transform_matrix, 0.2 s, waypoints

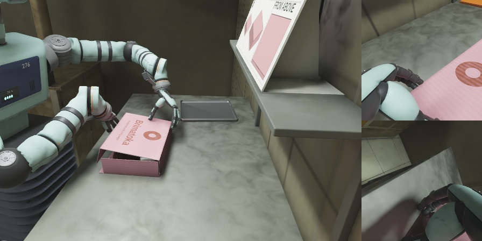R 402 89 867, 34 5 -94, -28 96 -5, 47, tips 13 9 105, 18 69 106, 3 69 106. L 555 138 920, -25 -50 -83, -97 6 25, 69, tips 16 1 105, 17 -81 106, 3 -81 105. Base. Camera 857 -648 1327, -26 87 -43, 96 28 0
right matrix: -0.897 -0.283 0.340 0.402 -0.284 0.958 0.049 0.089 -0.339 -0.053 -0.939 0.867; gripper: 0.047; thumb: 0.013 0.009 0.105; index: 0.018 0.069 0.106; middle: 0.003 0.069 0.106
left matrix: 0.075 -0.966 -0.248 0.555 -0.861 0.062 -0.504 0.138 0.502 0.252 -0.827 0.920; gripper: 0.069; thumb: 0.016 0.001 0.105; index: 0.017 -0.081 0.106; middle: 0.003 -0.081 0.105
base: 0.000 0.000 0.000

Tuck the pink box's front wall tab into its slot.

right matrix: -0.895 -0.291 0.338 0.408 -0.292 0.955 0.051 0.088 -0.338 -0.053 -0.940 0.868; thumb: 0.008 0.010 0.104
left matrix: 0.070 -0.969 -0.239 0.554 -0.862 0.062 -0.503 0.137 0.502 0.241 -0.831 0.917; gripper: 0.054; thumb: 0.013 -0.006 0.106; index: 0.018 -0.077 0.107; middle: 0.003 -0.080 0.105
